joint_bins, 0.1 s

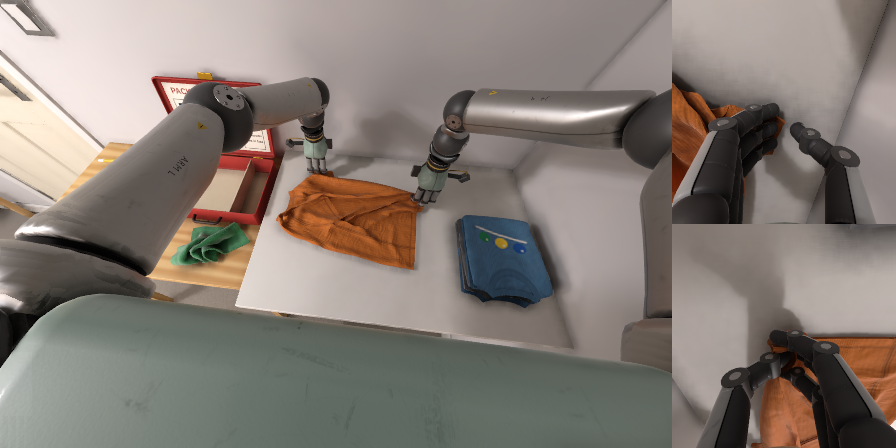R joints 97 26 -122 79 -62 10 -35, 605 -205 48, 2 -1 -100, -100 1 -2, 0, tips 0 -1 142, 23 -6 142, 0 14 149, -23 -5 143. L joints 88 3 -129 37 -54 24 -44, 731 144 21, 14 -2 -99, 99 1 14, 13, tips 0 16 145, 23 -14 146, 0 -14 146, -23 -14 146. Torso joints 742. Base. Camera 123 7 652, 50 6 -86, 12 -99 0

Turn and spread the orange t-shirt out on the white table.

130 130 129 134 127 125 131 0 128 128 128 128 128 128 128 128 128 128 128 128 128 128 128 128 128 128 128 31 128 128 128 128 128 128 128 128 128 128 128 128 128 128 128 128
